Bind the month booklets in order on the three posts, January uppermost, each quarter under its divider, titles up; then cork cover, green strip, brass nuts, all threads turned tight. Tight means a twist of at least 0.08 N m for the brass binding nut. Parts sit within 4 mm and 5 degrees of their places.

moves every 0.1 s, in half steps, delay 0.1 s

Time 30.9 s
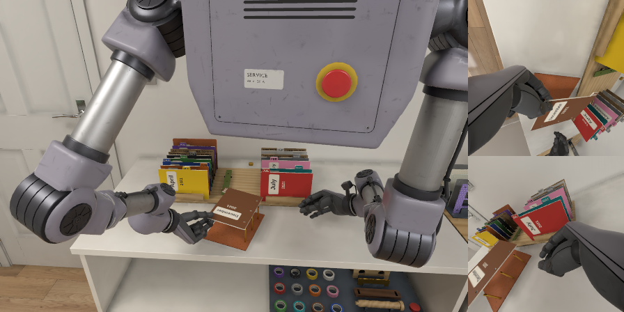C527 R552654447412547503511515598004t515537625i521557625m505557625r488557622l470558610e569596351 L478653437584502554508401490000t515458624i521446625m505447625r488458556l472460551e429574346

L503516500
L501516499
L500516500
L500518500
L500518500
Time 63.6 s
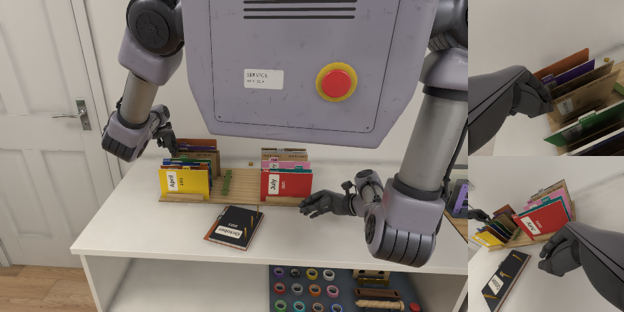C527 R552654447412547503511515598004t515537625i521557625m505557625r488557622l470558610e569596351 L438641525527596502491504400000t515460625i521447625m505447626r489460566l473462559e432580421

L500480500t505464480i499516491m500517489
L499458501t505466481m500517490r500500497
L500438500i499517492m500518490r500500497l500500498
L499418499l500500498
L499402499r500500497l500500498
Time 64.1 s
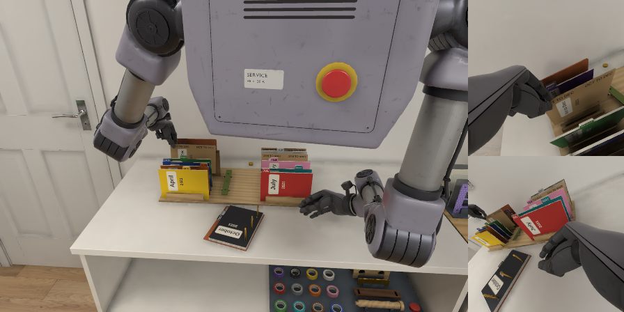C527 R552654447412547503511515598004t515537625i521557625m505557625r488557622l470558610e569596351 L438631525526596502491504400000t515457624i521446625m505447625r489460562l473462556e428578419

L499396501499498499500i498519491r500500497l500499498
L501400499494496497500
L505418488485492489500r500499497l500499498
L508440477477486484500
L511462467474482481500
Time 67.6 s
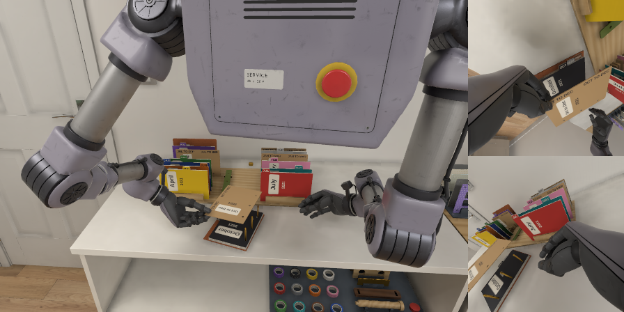C527 R552654447412547503511515598004t515537625i521557625m505557625r488557622l470558610e569596351 L476649439599507491506401488000t515457624i521446625m505448625r488457556l472460551e417576371

hold
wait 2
L503506500503500503500
L507512498506500505500
L510514495505500507500
L508516494505500507500
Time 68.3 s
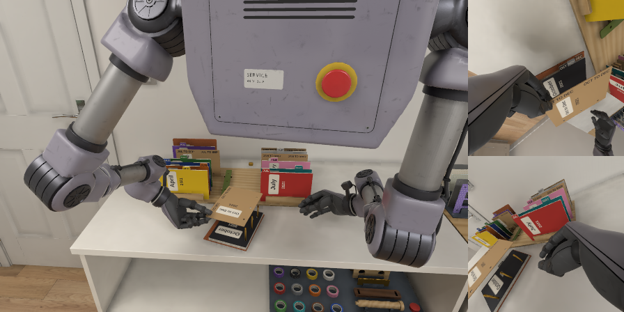C527 R552654447412547503511515598004t515537625i521557625m505557625r488557622l470558610e569596351 L477651438599511491509401486000t515457624i521446625m505448625r488457556l472460550e419577369

L506518497503500506500
L504520498503500503500
L503518500501500501500
L500518500
L500518500
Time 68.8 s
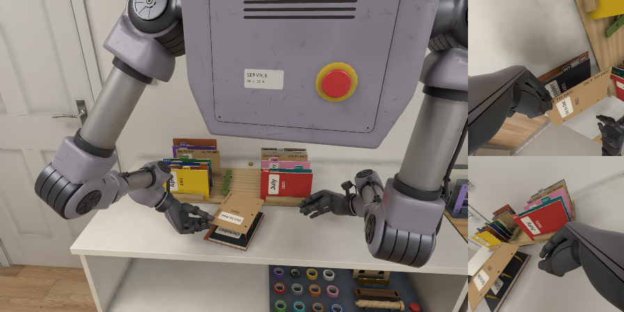C527 R552654447412547503511515598004t515537625i521557625m505557625r488557622l470558610e569596351 L478657438599514491512402484000t515457624i521446625m505448625r488457556l472460550e424580368

L500520500
L500522500
L500522500
L500514500
hold
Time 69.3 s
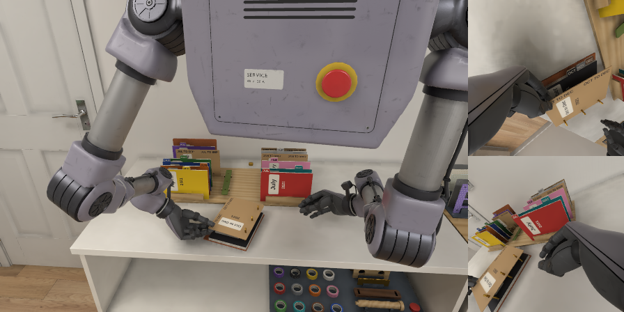C527 R552654447412547503511515598004t515537625i521557625m505557625r488557622l470558610e569596351 L478662438599513491512402484000t515457624i521446625m505448625r488457556l472460550e427582369

hold
hold
L500500500502500507500t502483493i499511496m500509496
L501500499505500513500t499500500i500501500m500501500
L504500498506500514500t500501500i500499500m500499500
L504500498506500514500
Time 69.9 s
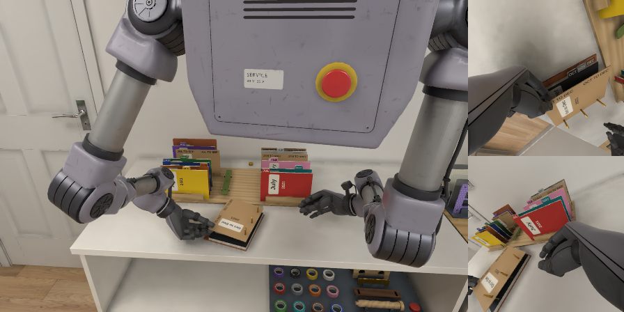C527 R552654447412547503511515598004t515537625i521557625m505557625r488557622l470558610e569596351 L478662438598518491517403482000t515458624i521445626m505448626r488457556l472460550e428583368

L503500500506500514500t500499499i500499499m500499499
L500500500506498514500t500500499m500499499
L489500500503498508500t500504500i500495500m500495500
L475498501t500506500i501494500m500494500r500502504l500501504
L458496505i500496500m500496500r500503506l501502506
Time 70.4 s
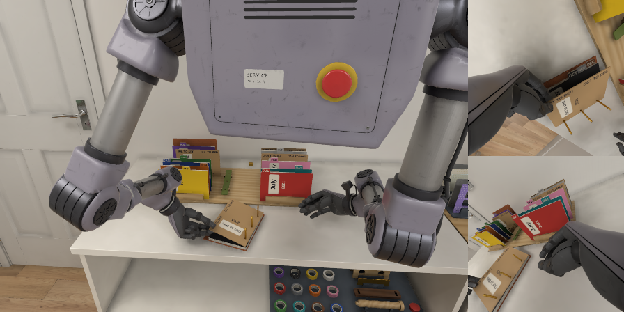C527 R552654447412547503511515598004t515537625i521557625m505557625r488557622l470558610e569596351 L477663438595530493528407478004t515462624i521441625m505443625r488457556l472460551e429582364

L455490505501500501500t500503500i500499500m500499500r500503507l501502507
L468464503510504504500i500502500r500501506
L489438503519508503500l500500503
L509426519526510505500l500500502
L523424540531512507500r500500501
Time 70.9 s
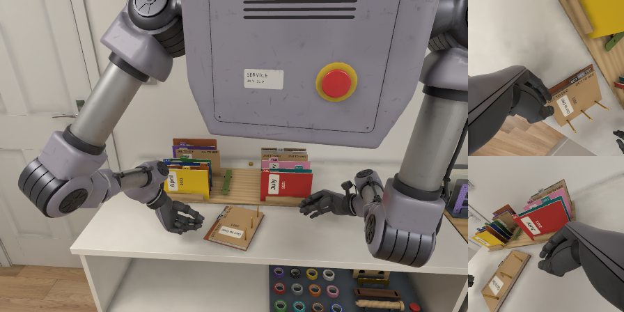C527 R552654447412547503511515598004t515537625i521557625m505557625r488557622l470558610e569596351 L470653439594534492530410468010t515466624i522440625m505441625r489460565l473462558e416573363

L534430561533512509500
L538438571533512509500
L543446580533514509500
L545454584532514510500
L546460591530514509500
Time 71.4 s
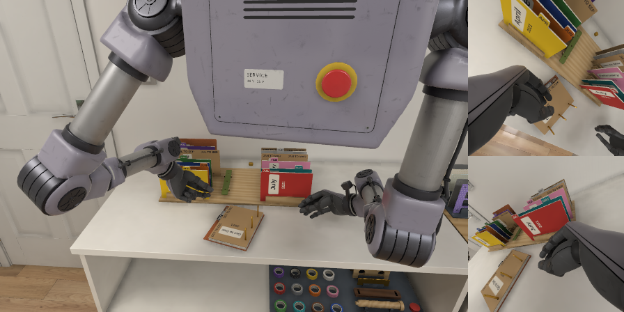C527 R552654447412547503511515598004t515537625i521557625m505557625r488557622l470558610e569596351 L478638455590543492531425442010t515466624i522441625m505441625r489460566l473462559e420577366

L546468589529514507500
L548472590529516507500
L548476590529516507500
L548478593529518507500
L548484593529518507500
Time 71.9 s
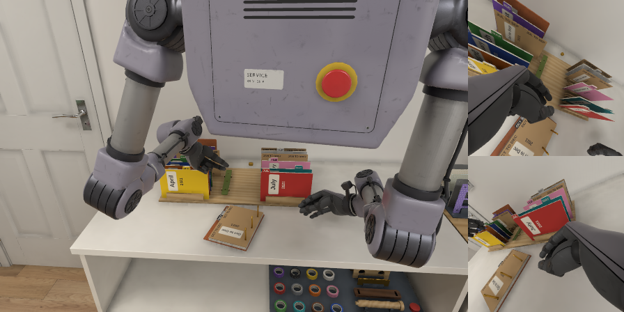C527 R552654447412547503511515598004t515537625i521557625m505557625r488557622l470558610e569596351 L490629480585552493526447419010t515466624i522441625m505441625r489460566l473462559e439591381

L548490593530518506500
L549494594530520506500
L548502593530520506500
L548510590530520506500
L548520587530520506500
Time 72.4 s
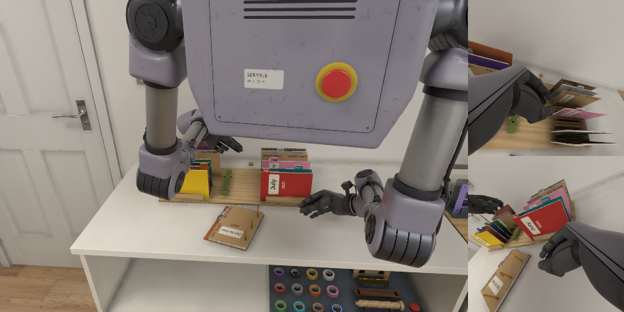C527 R552654447412547503511515598004t515537625i521557625m505557625r488557622l470558610e569596351 L503627505580559492511472405010t515466624i522441625m505441625r489460566l473462559e457594403

L544530582528520504500
L535538562524518503500
L526544543521514503500
L521542525514508502500
L516532512507504501500
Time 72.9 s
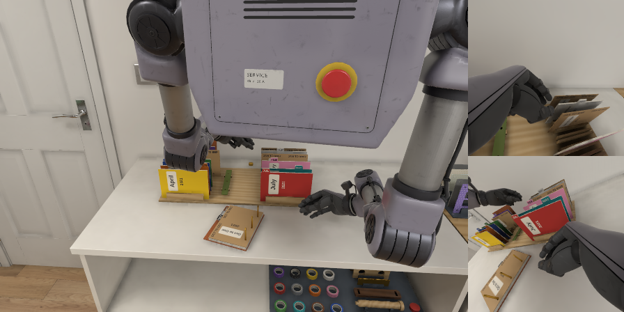C527 R552654447412547503511515598004t515537625i521557625m505557625r488557622l470558610e569596351 L514636525577564493493497400010t515466624i522441625m505441625r489460566l473462559e468589424

L509518502
L501506499501500501500
hold
hold
L507502501
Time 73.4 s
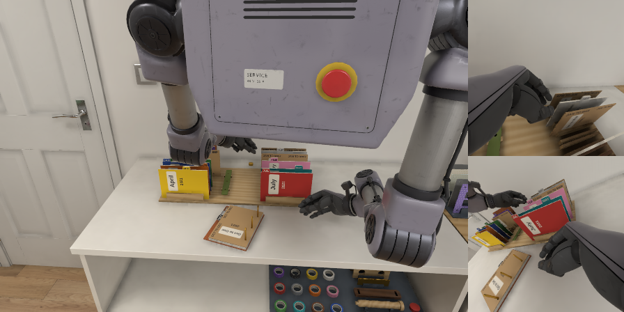C527 R552654447412547503511515598004t515537625i521557625m505557625r488557622l470558610e569596351 L516640526576564493491500400010t515466624i522441625m505441625r489460566l473462559e470587427

L514506499
L520506499
L520506499
L524506498
L528508496
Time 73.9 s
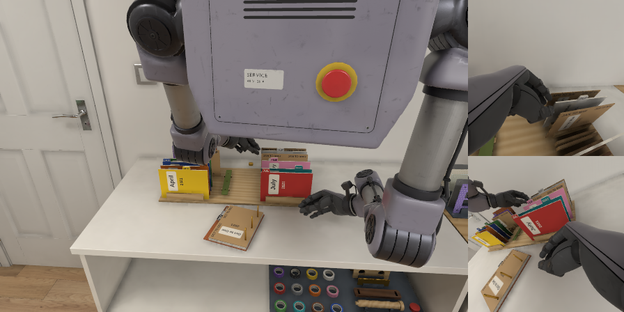C527 R552654447412547503511515598004t515537625i521557625m505557625r488557622l470558610e569596351 L520641526576564493491500400010t515466624i522441625m505441625r489460566l473462559e473587427

L528508496
L522506496
L513504498
hold
hold
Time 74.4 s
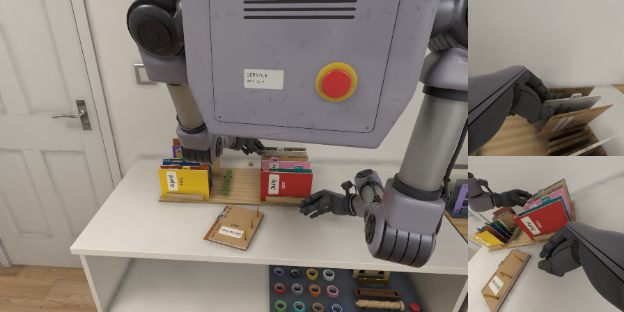C527 R552654447412547503511515598004t515537625i521557625m505557625r488557622l470558610e569596351 L526643525576564493491500400009t515466624i522441625m505442625r489460566l473462559e477587427

hold
Lt500498501i500502501m500502501
Lt500496500i500504500m500504500
Li500505500m500504500
Lt500495500i499506500m500505500
Lt500496500m500504500
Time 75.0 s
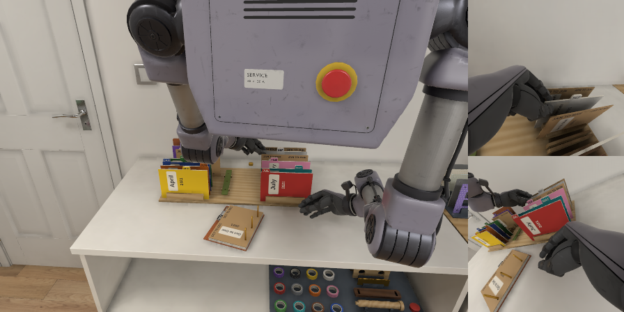C527 R552654447412547503511515598004t515537625i521557625m505557625r488557622l470558610e569596351 L526643525576564494491500400002t515463624i521445625m505446625r489460566l473462559e477587427

Lt501495499i500502499m500502499
L500500500t502481492i499508496m500508495r500499498l500500498
Lt504469484i499514493m500514491r500500497
Lt505467482i499516492m500516490l500500497
Li499518492m500518490r500500497
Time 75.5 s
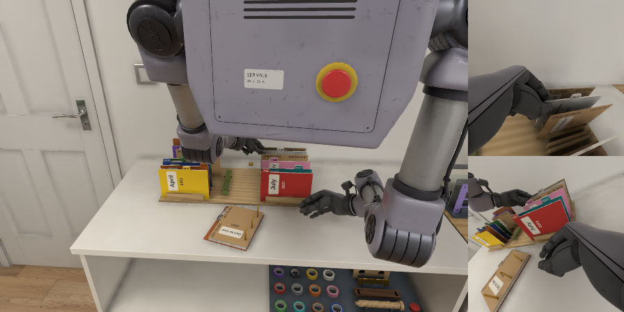C527 R552654447412547503511515598004t515537625i521557625m505557625r488557622l470558610e569596351 L526643525576564493491500400000t515459624i521447625m505447625r489460563l473462557e477587427

L500496500t505468483r500500497l500500498
L500486500l500500498
L500470500r500500497l500500498
L500452500
L500430500500500500500r500499497l500499498
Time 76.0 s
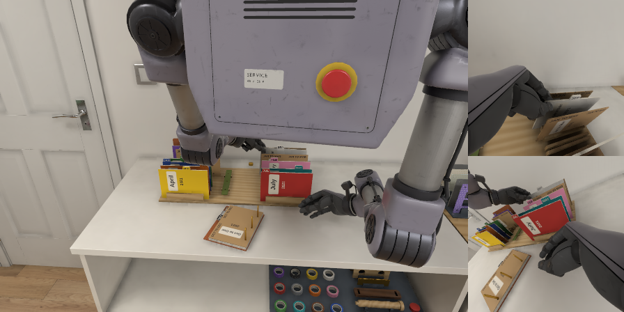C527 R552654447412547503511515598004t515537625i521557625m505557625r488557622l470558610e569596351 L526638525576565494491500400000t515459624i521447625m505447625r489460559l473462555e477588426

L500408500
L501400499
L501396499i499518491m500516490r500499499l500499498
L499402499498498496500
L494410495494494492500
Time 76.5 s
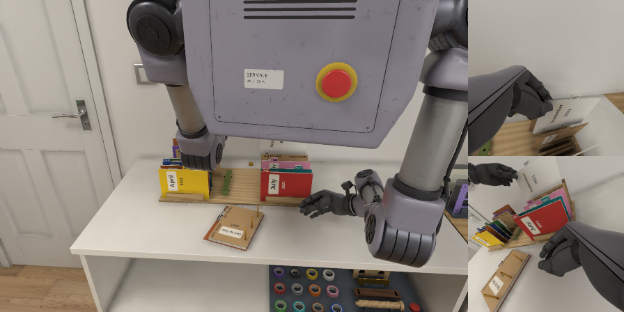C527 R552654447412547503511515598004t515537625i521557625m505557625r488557622l470558610e569596351 L526613525576565494492501400000t515459624i521447625m505448625r488458557l473461552e477589422

L487430482487488488500r500499499l500499499
L480456465481482482500
L471480452478480480500
L467490445478480480500
L465496441478480480500
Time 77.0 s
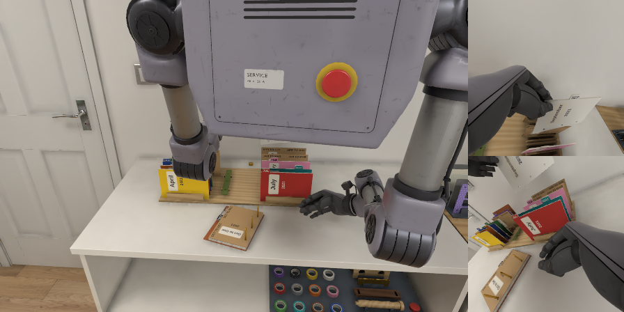C527 R552654447412547503511515598004t515537625i521557625m505557625r488557622l470558610e569596351 L520599515586551498508484402000t515459624i521447625m505448625r488457556l472460551e472593413

L463502436478480480500
L460508431478480480500
L460510431478482480500
L460514428475482480500
L460518428475482480500
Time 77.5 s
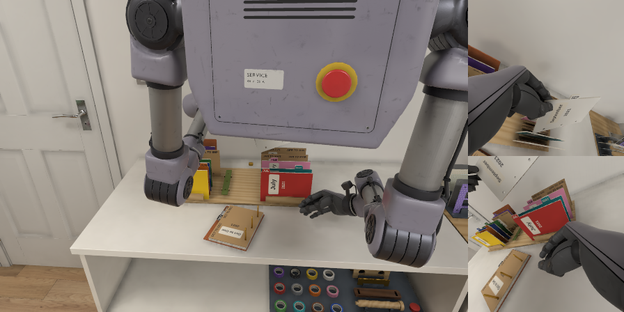C527 R552654447412547503511515598004t515537625i521557625m505557625r488557622l470558610e569596351 L511600499593537505520463409000t515459624i521447625m505448625r488457556l472460551e461596396

L460520428477482481500
L459522430477482481500
L459526430477482481500
L460530428475484483500
L462532427474484481500
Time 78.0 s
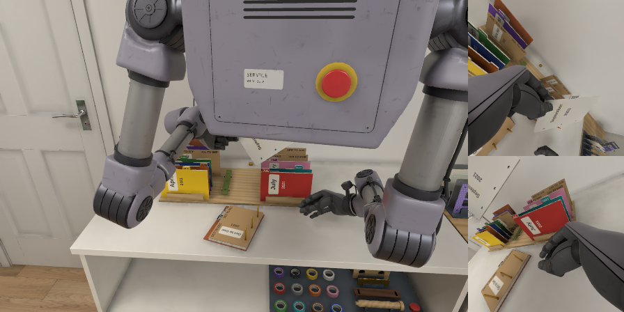C527 R552654447412547503511515598004t515537625i521557625m505557625r488557622l470558610e569596351 L500605479596522516526440424000t515459624i521447625m505448625r488457556l472460551e444591374

L460534428474482481500
L460538428474482481500
L463540431474482484500
L463542434474484484500
L465546432474484484500
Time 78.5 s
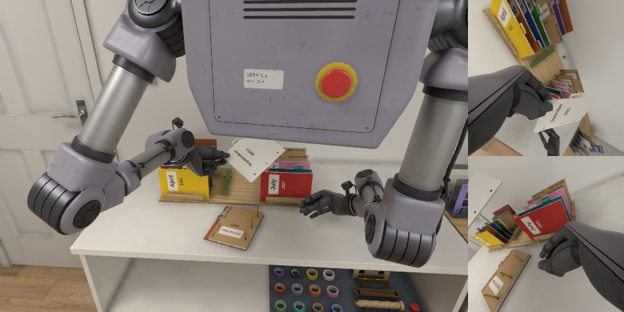C527 R552654447412547503511515598004t515537625i521557625m505557625r488557622l470558610e569596351 L489616458595511529525417449000t515459624i521447625m505448625r488457556l472460551e425575353

L465552435474482484500
L468556438472482486500
L469562442472482486500
L471570446472482486500
L477572454474484487500
